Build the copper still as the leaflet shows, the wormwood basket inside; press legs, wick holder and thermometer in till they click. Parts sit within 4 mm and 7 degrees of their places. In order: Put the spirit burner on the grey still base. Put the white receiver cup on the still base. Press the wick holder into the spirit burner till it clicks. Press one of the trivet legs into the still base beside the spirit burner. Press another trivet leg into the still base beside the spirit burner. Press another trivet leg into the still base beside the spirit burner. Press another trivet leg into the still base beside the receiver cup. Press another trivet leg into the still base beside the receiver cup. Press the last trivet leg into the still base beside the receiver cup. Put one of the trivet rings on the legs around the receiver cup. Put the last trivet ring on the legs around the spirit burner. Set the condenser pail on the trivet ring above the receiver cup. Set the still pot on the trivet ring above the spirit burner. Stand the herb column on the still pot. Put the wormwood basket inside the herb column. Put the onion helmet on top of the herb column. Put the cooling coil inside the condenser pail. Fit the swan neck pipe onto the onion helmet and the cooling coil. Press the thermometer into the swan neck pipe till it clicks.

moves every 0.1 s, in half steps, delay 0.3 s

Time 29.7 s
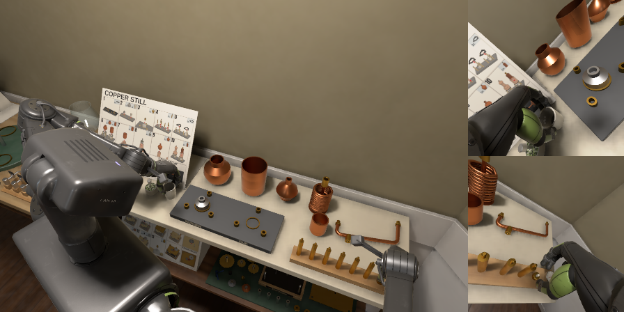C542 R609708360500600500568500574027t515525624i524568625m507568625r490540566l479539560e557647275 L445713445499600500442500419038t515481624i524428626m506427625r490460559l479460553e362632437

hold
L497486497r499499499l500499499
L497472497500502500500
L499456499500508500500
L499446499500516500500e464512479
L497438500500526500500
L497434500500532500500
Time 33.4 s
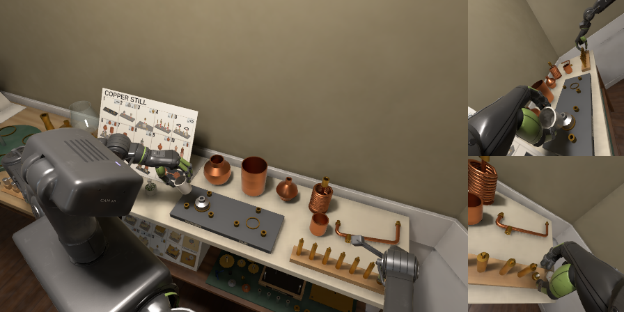C542 R609708360500600500568500574027t515525624i524568625m507568625r490540566l479539560e558647275 L461688428537593495409536480038t515481624i524428626m506427625r490458556l478458551e346661425

L567494460493500504500
L581492458493502504500
L591494457494500505500
L598498461501496516500
L602500468505492526500
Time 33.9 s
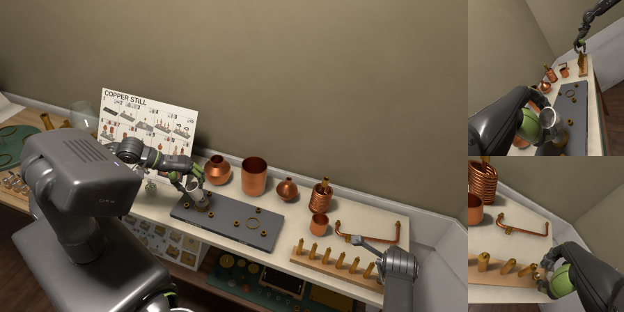C542 R609708360500600500568500574027t515525624i524568625m507568625r490540566l479539560e557647275 L472687421535593491408533479038t515481624i524428626m506427625r490458556l478458551e363679431

L604502477509488530500
L604506483510488532500
L597516490509488530500
L585530492509490527500
L561544495506494516500
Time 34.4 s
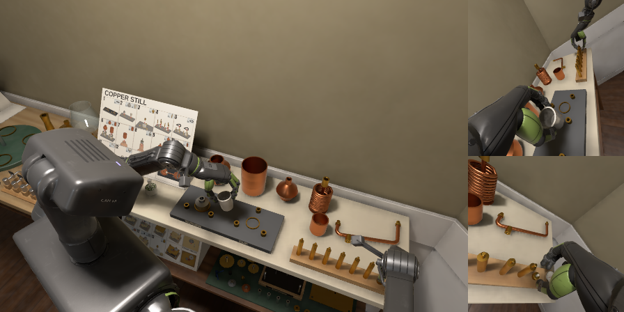C542 R609708360500600500568500574027t515525624i524568625m507568625r490540566l479539560e557647275 L499688412519598493405516475038t515481624i524428626m506427625r490458556l478458551e408687437

L535552497t500488498i500506499r500499499
L513548502
L500536503499500499500
L497522503
L497512500
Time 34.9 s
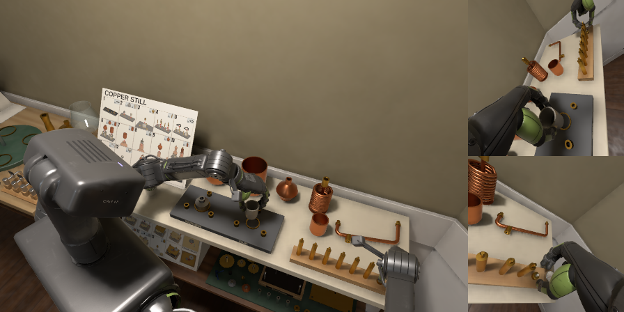C542 R609708360500600500568500574027t515525624i524568625m507568625r490540566l479539560e557647275 L519698410499600500405499469038t515481624i524428626m506427625r490458556l478458551e433683431

L499504499
hold
hold
hold
hold
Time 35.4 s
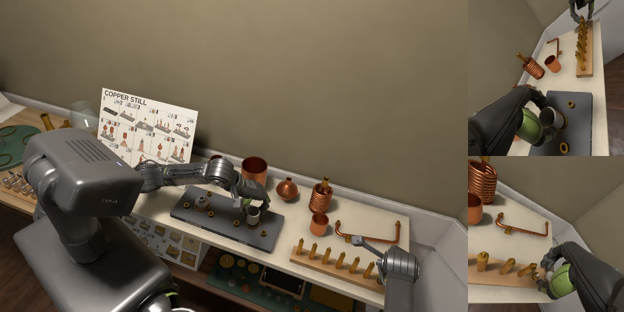C542 R609708360500600500568500574027t515525624i524568625m507568625r490540566l479539560e557647275 L520704410499600500405499469038t514481624i524428626m506427625r490457556l478458551e431686430

hold
hold
L496498501
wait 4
L497502500
L499506501t502488498
L499508501
L499508499
